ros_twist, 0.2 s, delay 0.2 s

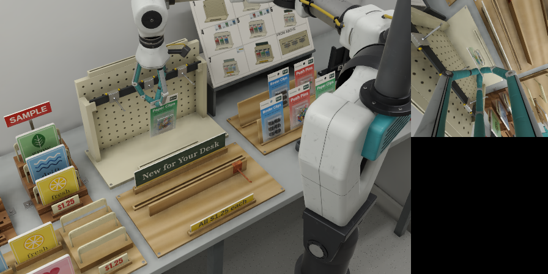R 596 -88 212, 10 -8 -99, -25 96 -10, 0, tips 0 -4 199, 7 4 200, -5 3 199. Base. Camera -210 652 1048, 48 -57 -66, -76 -65 0

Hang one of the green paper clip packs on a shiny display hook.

twist: {linear: {x: 0.044, y: -0.012, z: 0.003}, angular: {x: 0.03, y: 0.08, z: 0.11}}
gripper: {position: 0.000}
thumb: {thumb_x: 0.000, thumb_y: 0.000, thumb_z: 0.000}
index: {index_x: 0.000, index_y: 0.000, index_z: 0.000}
middle: {middle_x: 0.000, middle_y: 0.000, middle_z: 0.000}
cmd_vel: {linear: {x: 0.000, y: 0.000}, angular: {z: 0.00}}
